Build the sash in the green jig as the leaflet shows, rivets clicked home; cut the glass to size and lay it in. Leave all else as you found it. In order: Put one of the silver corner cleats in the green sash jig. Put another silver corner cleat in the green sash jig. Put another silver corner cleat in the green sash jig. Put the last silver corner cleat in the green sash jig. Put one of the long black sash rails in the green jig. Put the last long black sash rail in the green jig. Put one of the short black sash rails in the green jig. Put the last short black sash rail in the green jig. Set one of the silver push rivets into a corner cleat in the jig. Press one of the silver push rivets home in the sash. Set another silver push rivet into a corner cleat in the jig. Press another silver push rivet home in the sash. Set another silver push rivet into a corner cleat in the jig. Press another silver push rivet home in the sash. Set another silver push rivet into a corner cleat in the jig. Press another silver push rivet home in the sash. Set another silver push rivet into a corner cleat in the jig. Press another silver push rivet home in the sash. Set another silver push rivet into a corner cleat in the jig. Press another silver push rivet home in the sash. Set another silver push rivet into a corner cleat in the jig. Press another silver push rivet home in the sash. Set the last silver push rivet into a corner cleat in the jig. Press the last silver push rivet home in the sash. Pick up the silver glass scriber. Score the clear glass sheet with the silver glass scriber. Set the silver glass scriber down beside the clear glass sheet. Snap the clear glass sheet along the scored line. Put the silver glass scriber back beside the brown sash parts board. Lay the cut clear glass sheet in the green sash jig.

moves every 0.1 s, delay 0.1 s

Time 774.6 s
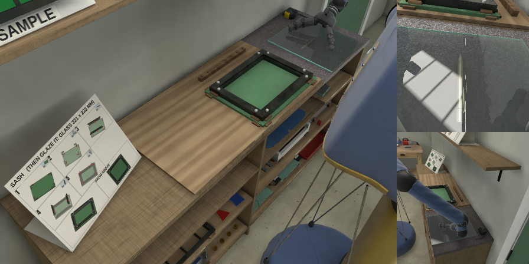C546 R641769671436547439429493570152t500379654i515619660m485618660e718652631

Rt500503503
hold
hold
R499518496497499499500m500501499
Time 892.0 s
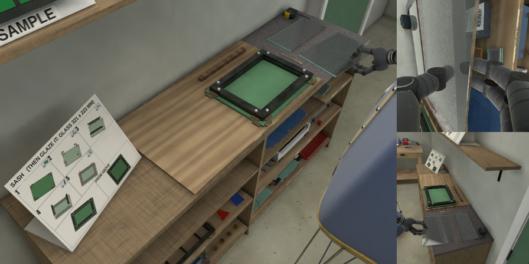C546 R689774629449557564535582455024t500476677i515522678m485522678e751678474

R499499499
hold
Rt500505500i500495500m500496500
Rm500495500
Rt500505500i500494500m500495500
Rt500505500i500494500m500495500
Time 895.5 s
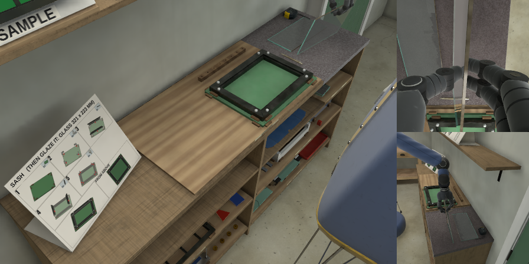C546 R662725664496600504562506422000t500489675i515510676m485510676e684596557

R486485513496500495500
R491474506498500497500e450523508
R497461499t500528483m500480490e474512504
R501457492e488502501
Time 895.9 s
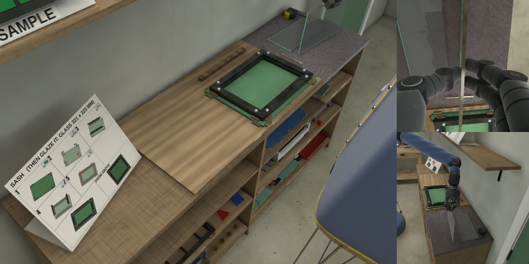C546 R655720671502600498563497422000t500488676i515509676m485510676e661601562

R498461487
R488475478
R477487469
R471494466
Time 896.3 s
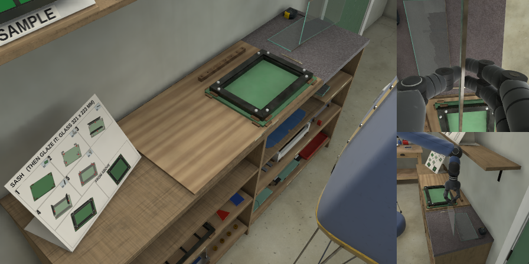C546 R653706668501600499563498422000t500488676i515509676m485510676e669594560

R471496465
R470496465
R470495465
R470495464
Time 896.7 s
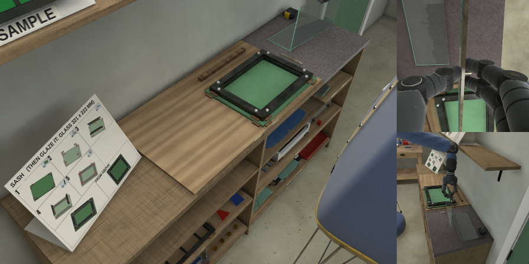C546 R637705652502600499563498422000t500488676i515509676m485510676e684592556

R469495465499499501500e500499500
R469496465t500529483i500480491m500481491e499498500
R469496465500498500500e497499501
R468496464500498500500e497501501
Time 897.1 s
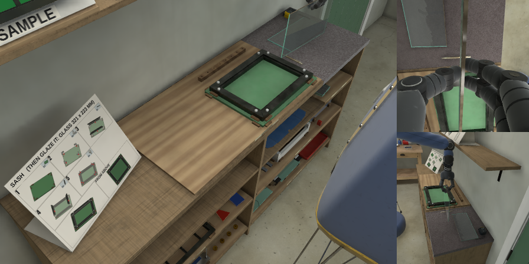C546 R626705639502600499563497423000t500488676i515509677m485510676e688592555

R468495464500498500500e494499502
R469496464500498500500e493497502
R468495465500497501500
R468496464499497501500
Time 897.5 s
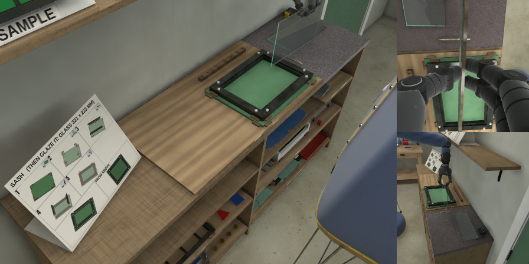C546 R610706622504600500566498425000t500488676i515509677m485510676e688591555

R470496466499498500500
R481496478
R493495491
hold
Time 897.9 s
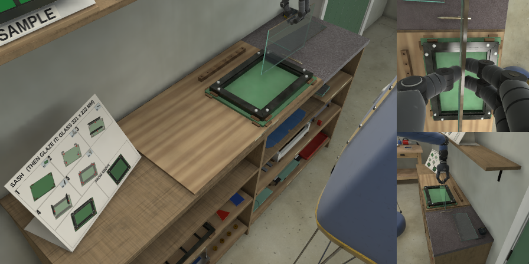C546 R599706611504600500568497427000t500488676i515509677m485510676e685590556

hold
hold
hold
R499494497
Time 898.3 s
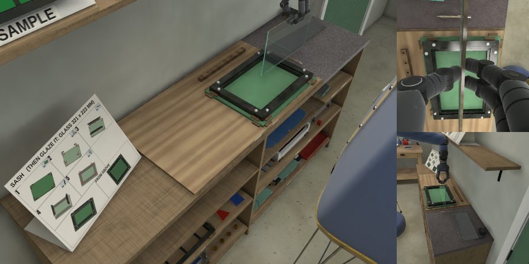C546 R600706611503600499568497427000t500488676i515509677m485510676e685590556

hold
hold
Rt500530482i500481491
hold
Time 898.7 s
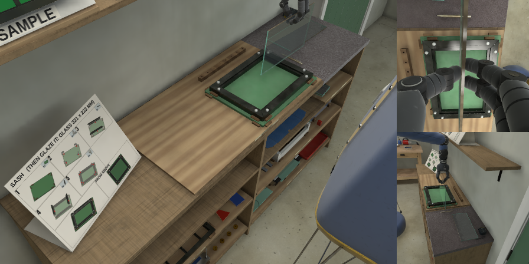C546 R599705611504600499568497427000t500488676i515509677m485510676e685590556

R499496497
R488496485501499500500e492497502
R475495471501498500500e485496504
R468494464501497500500e480495505
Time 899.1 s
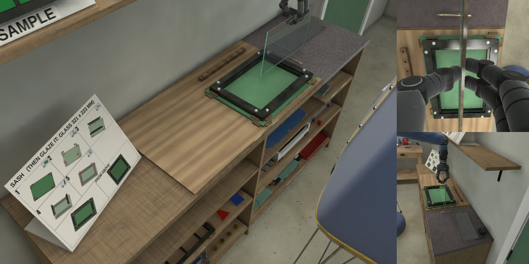C546 R597706609504600500568497427000t500488676i515509677m485510676e684590556

R467495463500497500500e479495505
R468496464500498500500e478496505
R469496465500498500500m500482492e477496505
R472497467500498500500e479496504
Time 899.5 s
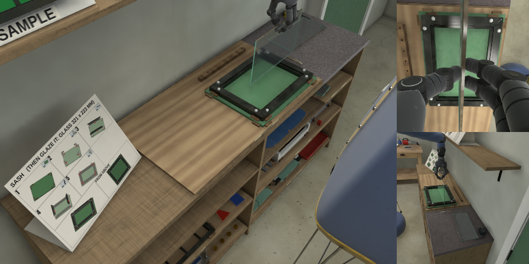C546 R583705594505600501571498430000t500488676i515509677m485510676e676587558

R476497471500498500500e479499504
R483495479e483500503
R490495486e490497501
R495496492e494501501
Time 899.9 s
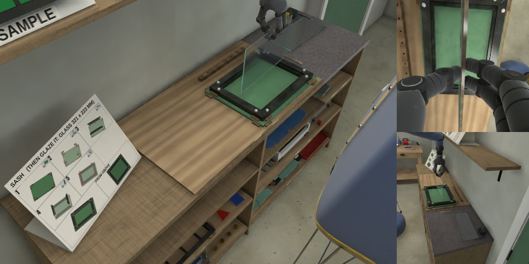C546 R572706582505600502573497432000t500488676i515509677m485510676e667585560

Re498503501
hold
hold
R500500500501501500500
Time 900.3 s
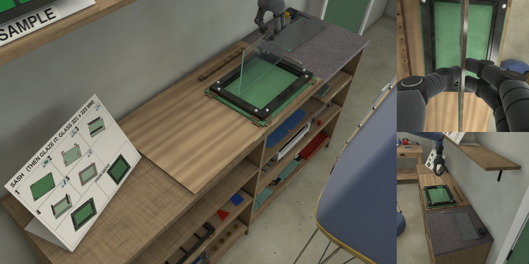C546 R571706581505600501573497432000t500488676i515509677m485510676e667585560

R499505502502502499500
R499507501
R498505499
R498501496
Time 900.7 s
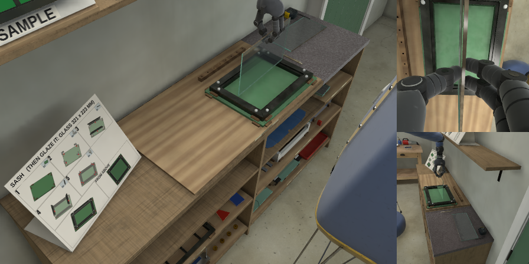C546 R570710582506600503572497430000t500488676i515509677m485510676e664587561

R498498494
R498497494
R498498496
R500499498499500501500
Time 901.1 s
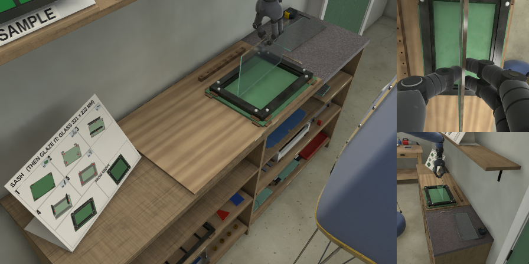C546 R569711581506600503572498430000t500488676i515509677m485510676e664587561

R501501500e500502500
R503503501499500501500e500502500
R502502501499500501500
R502502500499500501500t500530481
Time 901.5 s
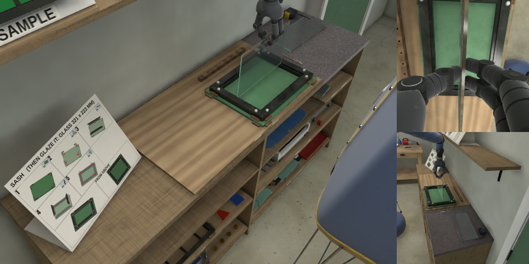C546 R570712582505600502572498430000t500488676i515509677m485510676e664587561

R502501500499500501500
R502500499499500501500
hold
hold
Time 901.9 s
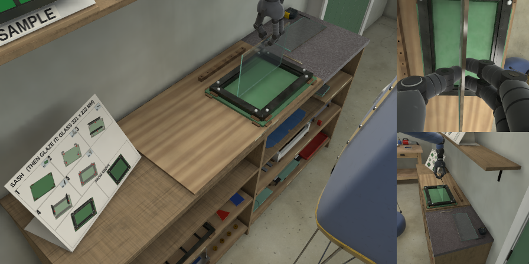C546 R571713583503600500572497430000t500489676i515509677m485510676e666588560

R511500490504500504500
R522500481507500507500
R531504474507500509500
R533508471507500508500
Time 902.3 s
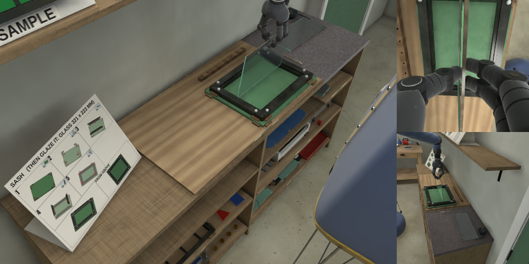C546 R575713580498600505572505430000t500489676i515509677m485510676e677591558

R532512470507500508500
R530516470507500508500
R530520471507500508500
R529526472507500508500
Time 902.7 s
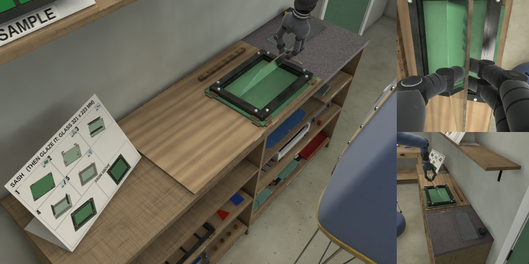C546 R588719567486598516570521432000t500490675i515510678m485511677e702601550

R527530474507500508500
R525530477506500508500t500528483i500477489m500479490
R521530480507499509500
R518529482508499510500
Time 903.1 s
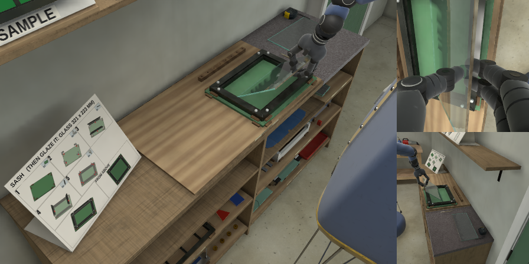C546 R600734556473592528566539436000t500491674i515512679m485513678e726611536

R515526485508500510500t500526484i500475488m500477489
R511521489508500509500
R509519491508500509500e516505486
R507517492507499509500
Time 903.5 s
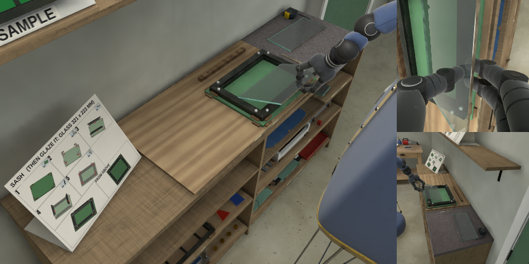C546 R605745551461583540559556442000t500491674i515513679m485514678e734613529

R506516494507499509500
R506515495507500508500t500525485i500474487m500475488
R505514495506500506500
R503511496505499505500
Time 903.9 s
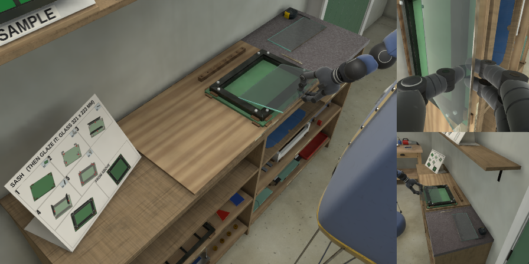C546 R608752550453574547553567448000t500491674i515513679m485514678e731614532

R501508496504499504500
R501504497
R500501497501500501500
hold
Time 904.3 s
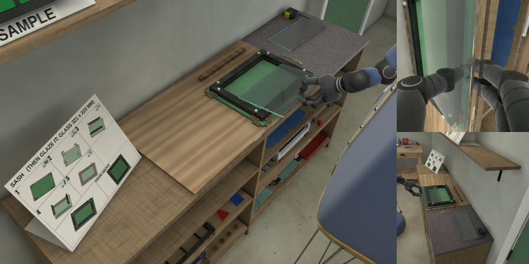C546 R609756549448569551549573452000t500491674i515513679m485514678e723615538

R500498498
R500498499t500522488i500476488m500477489
Rt500510495i500489495m500489496
Rt500499500i500501500m500501500
Rt500498500i500501500m500501500
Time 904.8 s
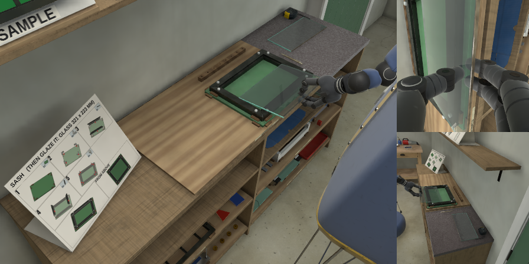C546 R609756549448568551548573452000t500491674i515513679m485514678e722616538

Rt500497500i500502499m500502499
Rt500496500i500502499m500502499
R500498498t500491501i500507498m500505498
Rt500491502m500505499
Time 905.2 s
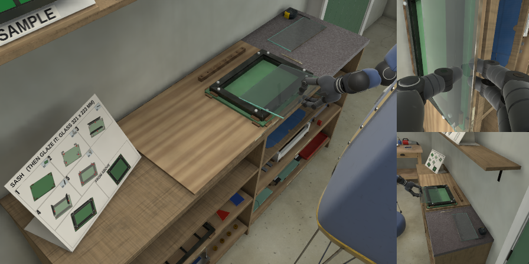C546 R608757549448568551549573452009t500488674i515519680m485519679e722616538

Rt500492502i500505498m500504499
Rt500495502i500501500m500501500
Rt500497501i500499500
R503499495m500499500
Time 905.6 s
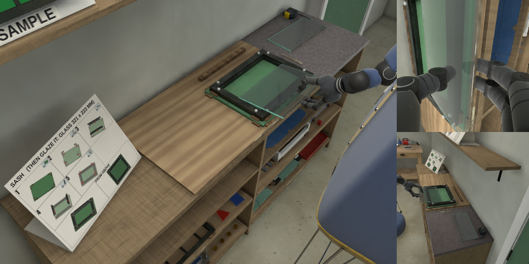C546 R608756549448568551549573452024t500478676i515524678m485524678e722615538

R508498490t500499500
R513497486499500499500
R516496484498500498500
R511495488496499495500e522490485
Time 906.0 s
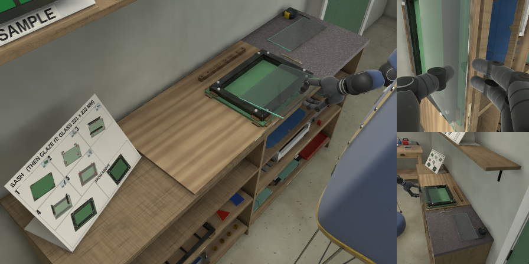C546 R613756545449570550550572451024t500477676i515523678m485523678e727614535

R502494495493498493500
R497494500491498491500
R494495504491498490500
R492495507491499490500
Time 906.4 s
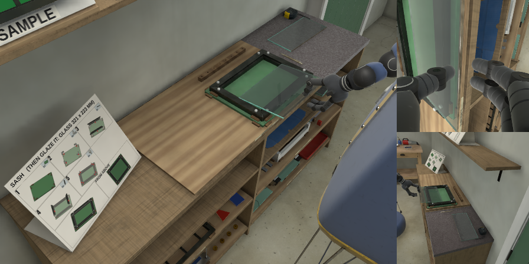C546 R613755543455579541558561446024t500476676i515523678m485523678e733611530

R491497508492500491500
R490497509494500493500
R488498512496500495500
R484499514
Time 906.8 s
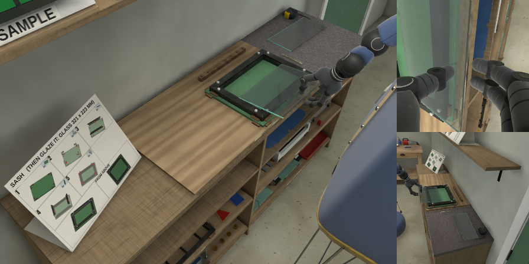C546 R610754547464587533564549441024t500476676i515523678m485523678e729611533

R481500515
R481500515i500499500
R481499515m500498500e485505510
R482500515i500498500e487506507
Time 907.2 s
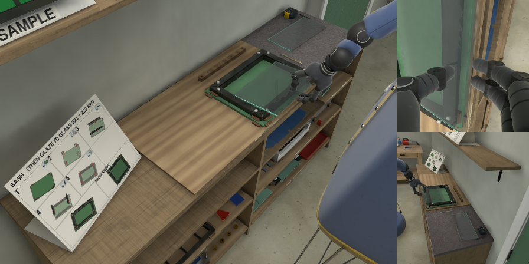C546 R602755554465588532565547440025t500476676i515524678m485524678e720613539

R485500513e488505507
R487501511i500499500e489504507
R489501508
R493501505
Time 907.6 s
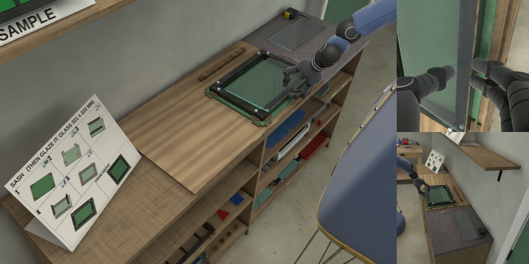C546 R597756559466588532565547440024t500476676i515522678m485523678e716614542

R493499505
R493500504
R493500505
R494499505m500501500
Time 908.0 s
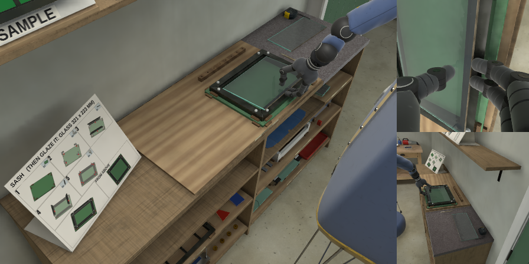C546 R593756562466588532565547440023t500476676i515522678m485521678e713616544

R494499504i500501500
R495500503
R497500501i500501501m500501501
Ri500502501m500502501
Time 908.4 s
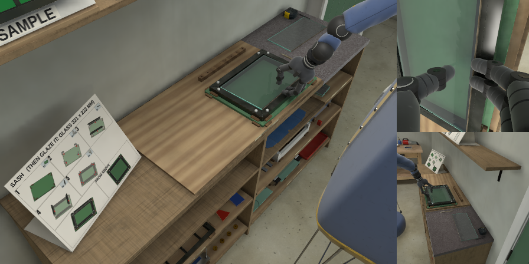C546 R591756564466588532565547440023t500476676i515522677m485522677e711616545

hold
hold
hold
Ri500503501m500503501
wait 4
Ri500504501
Rm500504501
Rm500504502
hold
hold
hold
Rm500504501
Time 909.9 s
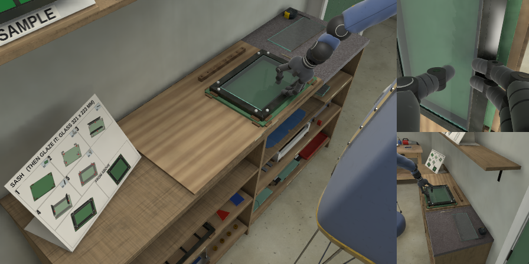C546 R591756564466588532565547440024t500476676i515523678m485523678e711616545

hold
hold
hold
hold
Rm500505501
Ri500504501
hold
hold
hold
Ri500503501
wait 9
Rm500504500
Ri500502501
hold
hold
Rm500503501
R501499498t500497500i500506501m500506501
R501493498t500488500i500516501m500516501
R502486497t500480500i500527500m500527500
R506476495t500481500i500525499m500525500
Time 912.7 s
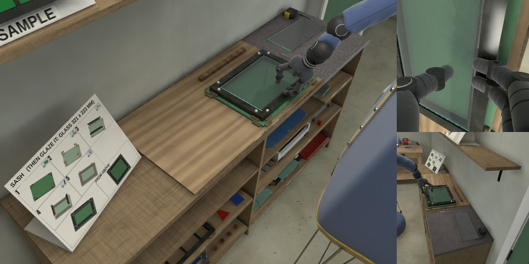C546 R591755564466588532565547440040t500469677i515532679m485532678e713615544

R511468493i500511499m500511500
R515462491i500501499m500501500
R518459490t500498500i500497500m500496500
R519459490
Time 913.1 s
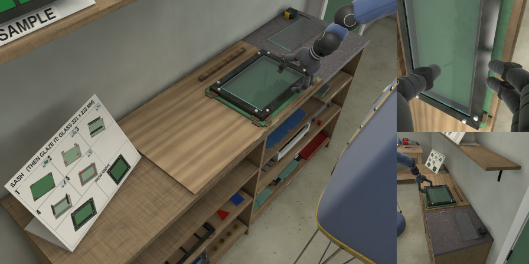C546 R596740561465588532565547440072t500454677i515548678m485548678e725610536

R518461490
R515466492i500499500
R512472493
R508480495
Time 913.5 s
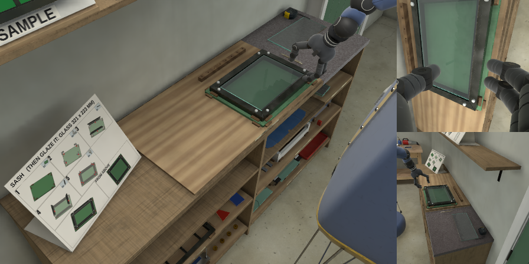C546 R604725558465588532565547440070t500453677i515546678m485546678e736606528

R504487496e510501491
R502493498
hold
R501499498
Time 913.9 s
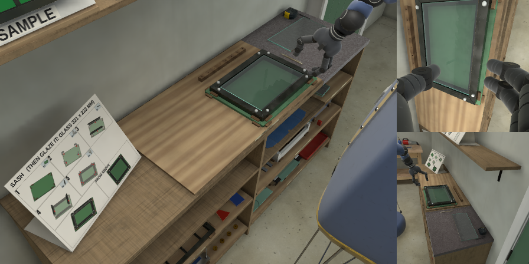C546 R606720557466588532565547440070t500453677i515546678m485546678e738606526

hold
hold
hold
hold
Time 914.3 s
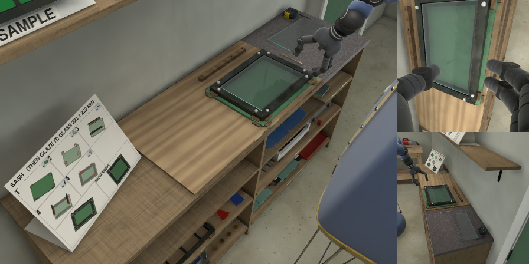C546 R606720557466588532565547440070t500453677i515546678m485546678e738606526

hold
hold
hold
hold
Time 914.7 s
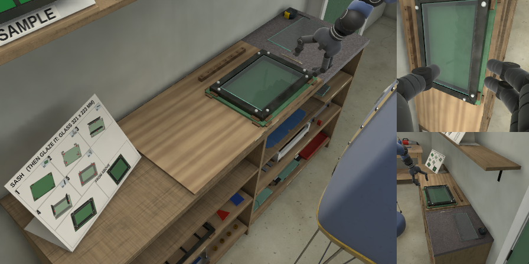C546 R606720557466588532565547440070t500453677i515546678m485546678e738606526

done
